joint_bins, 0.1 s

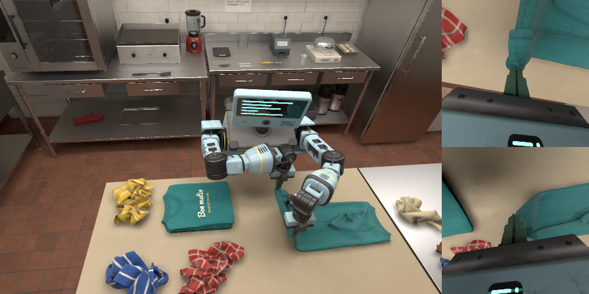R joints 142 5 -85 104 111 -92 100, 362 54 1002, 1 0 -100, -1 100 0, 2. L joints 139 7 -96 56 -74 96 -131, 617 50 1004, 1 0 -100, 0 100 0, 2. Torso joints 339. Base. Camera 1173 -343 2004, -74 10 -67, 11 99 3

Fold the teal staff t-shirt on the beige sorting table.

129 122 129 121 129 126 127 0 129 132 129 129 128 130 126 0 128 128 128 128
